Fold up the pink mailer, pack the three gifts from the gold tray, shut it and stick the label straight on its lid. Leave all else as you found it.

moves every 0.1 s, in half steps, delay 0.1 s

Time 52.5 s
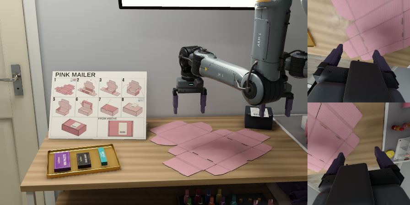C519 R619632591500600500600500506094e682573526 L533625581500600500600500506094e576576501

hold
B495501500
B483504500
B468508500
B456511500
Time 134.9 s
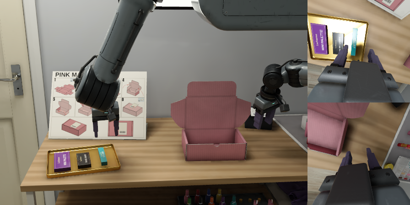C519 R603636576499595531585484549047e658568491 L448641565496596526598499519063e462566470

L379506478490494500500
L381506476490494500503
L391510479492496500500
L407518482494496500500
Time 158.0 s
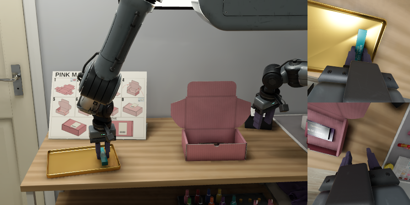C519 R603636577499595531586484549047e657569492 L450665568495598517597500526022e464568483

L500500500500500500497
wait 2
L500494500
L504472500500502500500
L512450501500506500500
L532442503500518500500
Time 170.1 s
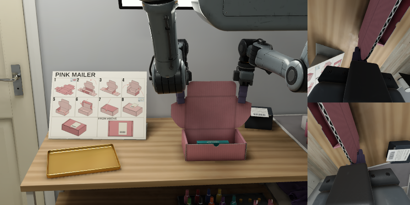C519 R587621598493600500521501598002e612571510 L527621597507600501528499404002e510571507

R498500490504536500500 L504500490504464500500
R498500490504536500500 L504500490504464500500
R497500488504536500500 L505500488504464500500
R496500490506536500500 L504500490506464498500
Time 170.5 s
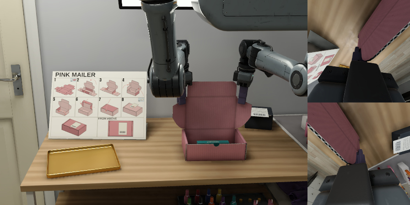C519 R587621597494600505544499590002e614573506 L527621595506600505550501413002e508572503

R497500488506536502500 L505502488506464498500
R497502488506536502500 L505502488506466498500
R494502490506536502500 L505502488506466498500
R495502488508536502500 L507502488508464496500
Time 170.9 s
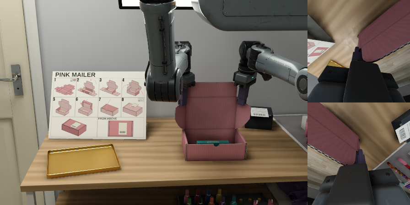C519 R586621594495599511567495574002e617574502 L528621593505599511571505430002e506574498

R495502486510534504500 L507502488508464496500
R495504486510534504500 L507502486510466496500
R493504488510536504500 L507504486510466494500
R493504486510536506500 L507504486510464494500
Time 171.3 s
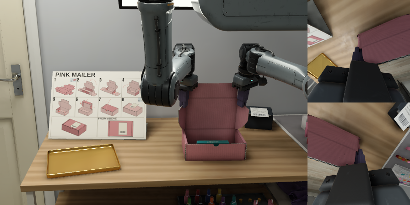C519 R585622591496598519584493553002e622575497 L529621590503598519588507452002e502575492

R495504486512534507500 L509504486512464495500
R493504486512534509500 L509506486512466493500e493502478
R493506486512532509500 L509506486512468493500e499502478
R494506490510526506500 L506506490510474492500
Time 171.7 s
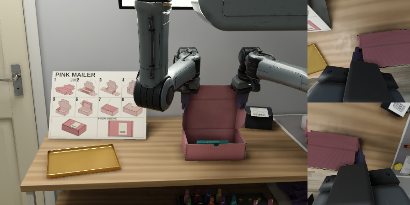C519 R584623588498595530597494525002e626576493 L531623586500595530598506481002e499576487

R494504492508520506500 L506504492508480494500
R494504494508518506500 L504504494508482494500
R494504494508516506500 L504504492508484494500
R496504492508516506500 L506504492508484494500
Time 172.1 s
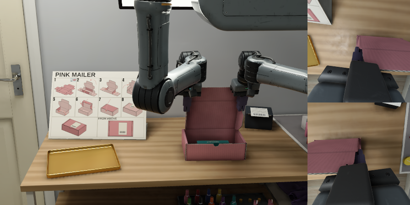C519 R583624586499593537599498510002e627576490 L531623585499593537600502496002e499576484

R496504492506516506500e491502484 L506504494506484494500
R496504492506514506500 L506504494506484494500
R494506492510514506500 L504506492510486494500
R497512484520508505500 L503512484520492497500
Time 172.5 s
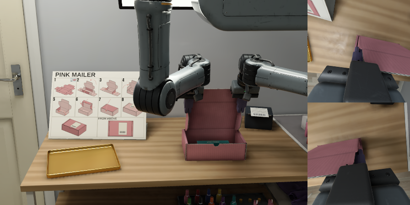C519 R583624584499590543600502498002e627576486 L532624583498591542600498509002e501576480

R497518476528502503500 L501518474530498499500
R497524470534500502500 L501524470534500502500
R499526472534500502500 L501524474534500502500
R499528474534498502500 L503526476534500502500
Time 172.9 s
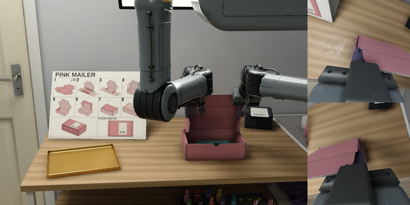C519 R583629579499577563600504497002e630575472 L532629578497577563599496509002e499575464

R499528476534498500500 L503528476534500502500
R499530476534498500500 L501530478534502504500
R499532480534496500500 L501530480534504504500
R499534482532496498500 L501532482534504504500
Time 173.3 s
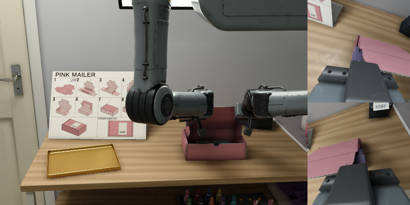C519 R583634575499560580600504498002e633573465 L533634574497560580600496507002e495573456

R499534484532496498500 L501532484534502504500
R499536486532498498500 L501534488532502503500
R499534488530498499500 L502532490530500503500
R498522492518498501500 L502520494518500501500
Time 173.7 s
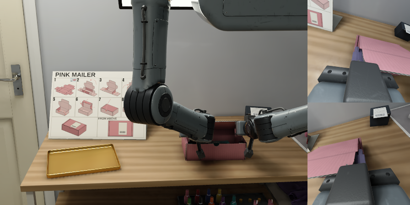C519 R583641572498537593600503501002e629574465 L532641570497537593600497505002e498573457

hold
hold
hold
R498502498498504500517
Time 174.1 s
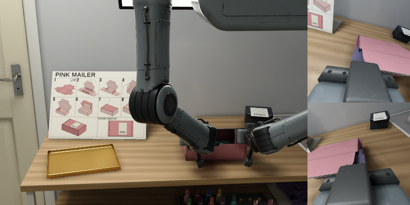C519 R583643571497532595600503502002e629574466 L533643570497532595600497505002e499573457

R498502492498508500518
R497494472498506500500
R499482446498504500519
R502474422498500498500e525482447
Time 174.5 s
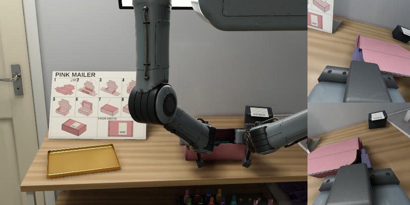C519 R583640563502533594600503497024e627573461 L533643570497532595600497504002e499573457

R498468414498496498510e535478444
R495466432490492492500e542478454
R492466458483484485516
R487466485475476479500
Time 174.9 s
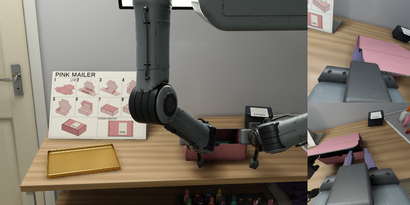C519 R581633549496542590600495507050e637568451 L533643570497532595600497504002e499573457

R484468501469470473518
R483468513467468470500
R483470515465468470511
R473474517465466472500
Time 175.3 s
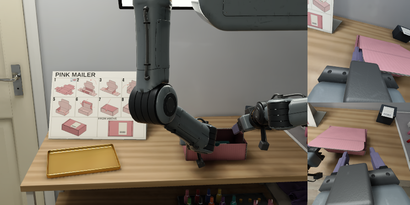C519 R578626552489563577593480530075e645567454 L533643570497532595600497504002e499573457

R463478520467466472500
R453484526467468472500
R447492528469472477500
R455502526473478485500
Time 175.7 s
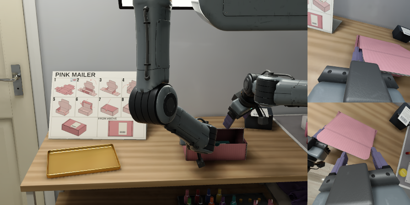C519 R567623558486583554576474559075e636573466 L533643570497532595600497504002e499573457

R471512521478484491500
R483516515484490493500
R488516509488496495500 L500500502500500500517
L500500510500504500500
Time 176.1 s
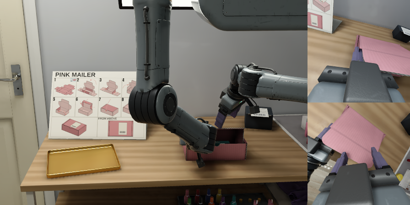C519 R563626561487589544571478567074e629575475 L533643570497532595600497504002e499573457

R498504502498500500500 L502498510500510500500
R500502500 L501490478
L495480446498502498507
L469478444488506495500
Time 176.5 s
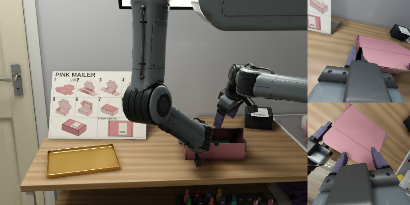C519 R563626560487589543571478567075e629575475 L532640564502535594600496499023e494572453

L437480469476514495508
L424484498466520494500e372466494
L433486517458522492514
L448488540454520492500
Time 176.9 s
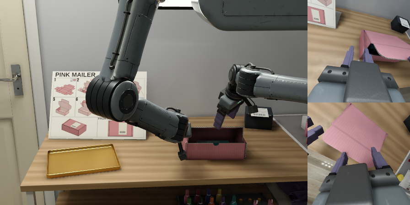C519 R563626560487589543571478567075e629575475 L518637563515555582599490488044e469565450

L465492556454516494521
L482496579456510496500
L496500596456504498526
L503500602456502498500
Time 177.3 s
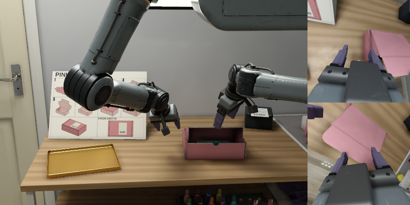C519 R563626560487589543571478567075e629575475 L514636582523580555597481486085e461566471

L509500599458502498514
L528504585460502500500
L551508572462500502500
L575514556464500502500
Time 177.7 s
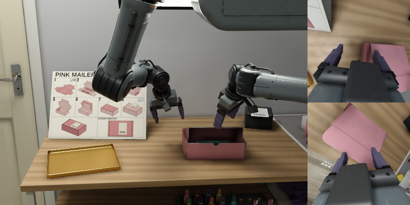C519 R563626561487589543571478567075e629575475 L519637599523592533597479491093e476569502

L590520544466500504500
L594526536470500505500
L591532530474500505500
L576546508482500505500
